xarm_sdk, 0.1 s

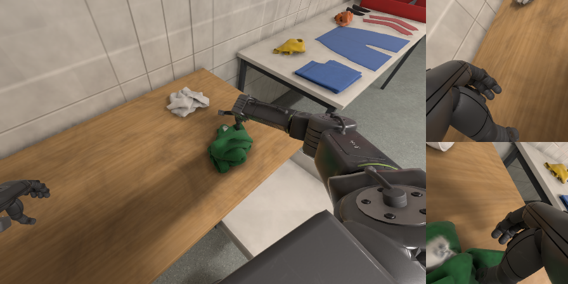R 608 -449 854, 0 0 -100, 73 -68 0, 42, tips 13 10 105, 18 65 105, 3 66 105, -11 66 102, -23 68 92. L 486 218 1022, 0 0 -100, -91 42 1, 49, tips 12 -9 105, 18 -70 105, 3 -70 105, -11 -71 102, -23 -73 92. Base. Head -30 50. Camera 121 -39 1481, 56 -32 -77, -50 -87 0
right.set_servo_cartesian([608.0, -448.8, 854.0, 179.9, -0.1, 47.1])
right.set_gripper_position(448)
right.move_thumb(12.8, 10.4, 104.7)
right.move_index(17.5, 65.2, 105.0)
right.move_middle(3.3, 65.7, 105.3)
right.move_ring(-10.6, 65.8, 102.1)
right.move_little(-23.1, 67.7, 92.1)
left.set_servo_cartesian([486.5, 217.6, 1021.5, 179.7, 0.2, -114.9])
left.set_gripper_position(517)
left.move_thumb(12.3, -8.6, 104.6)
left.move_index(17.9, -70.2, 105.2)
left.move_middle(3.4, -70.1, 105.2)
left.move_ring(-10.6, -71.1, 102.0)
left.move_little(-23.2, -72.8, 92.1)
base.move(0.0, 0.0, 0.0)
head.move(-29.9, 49.9)

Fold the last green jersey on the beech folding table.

right.set_servo_cartesian([605.6, -447.0, 854.0, 180.0, -0.1, 47.1])
right.set_gripper_position(378)
right.move_thumb(12.8, 14.4, 104.7)
right.move_index(17.5, 61.7, 105.0)
right.move_middle(3.3, 61.2, 105.3)
right.move_ring(-10.6, 61.5, 102.2)
right.move_little(-23.1, 64.3, 92.0)
left.set_servo_cartesian([486.3, 217.5, 1021.6, 179.7, 0.2, -114.9])
left.set_gripper_position(519)
left.move_thumb(12.4, -8.7, 104.5)
left.move_index(17.8, -69.6, 105.2)
left.move_middle(3.4, -69.9, 105.2)
left.move_ring(-10.6, -71.2, 102.0)
base.move(0.0, -0.1, 0.0)
